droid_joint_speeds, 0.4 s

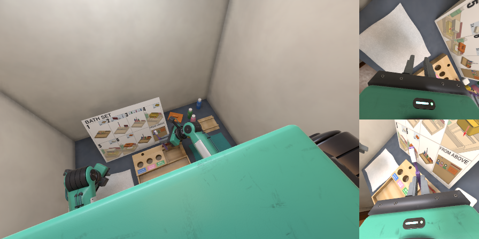R joints -7 3 -9 102 45 -70 -48, 472 -60 149, 30 70 -65, 82 -54 -20, 9. L joints -17 4 -2 123 3 -93 50, 375 255 158, 21 0 -98, 70 -69 15, 26. Torso joints 930. Base. Head -21 57. Camera 116 -25 889, 51 -20 -84, -36 -93 0

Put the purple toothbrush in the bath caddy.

[0.11, -0.15, -0.23, -0.43, 0.74, 0.36, -1.15, 1.00, 0.00, 0.00, 0.00, 0.00, 0.00, 0.00, 0.00, 0.76, 0.000, 0.000, 0.000, 0.000, 0.00, 0.00]
